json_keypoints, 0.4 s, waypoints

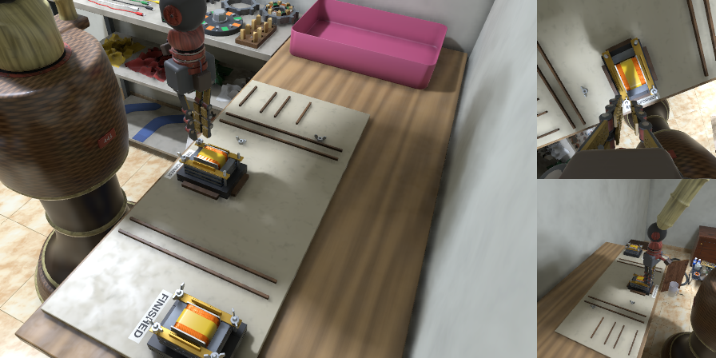R 458 39 113, 1 0 -100, -36 -93 0, 17. Base. Camera 875 -547 692, -26 64 -72, 91 41 4
{"arm": {"points": [456.6, 39.1, 233.5, 464.2, 56.3, 113.5, 451.1, 22.1, 113.4]}, "base": [0.0, 0.0, 0.000]}

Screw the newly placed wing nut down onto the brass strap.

{"arm": {"points": [450.8, 33.2, 235.3, 483.8, 49.8, 116.6, 430.4, 12.8, 114.3]}}
